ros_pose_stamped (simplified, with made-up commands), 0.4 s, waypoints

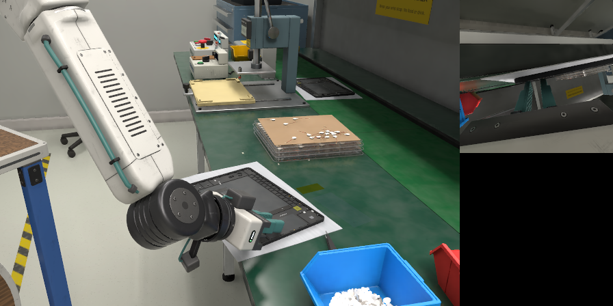R 412 -774 21, 86 -25 -44, 28 96 0, 18. Camera -113 -1045 418, 75 51 -41, 56 -83 0
pose: {position: {x: 0.4122, y: -0.7735, z: 0.0214}, orientation: {x: 0.122, y: 0.839, z: -0.074, w: 0.524}}
gripper: {position: 0.0180}

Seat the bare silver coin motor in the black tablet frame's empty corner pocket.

pose: {position: {x: 0.4129, y: -0.7743, z: 0.0208}, orientation: {x: 0.117, y: 0.843, z: -0.073, w: 0.519}}
gripper: {position: 0.0090}
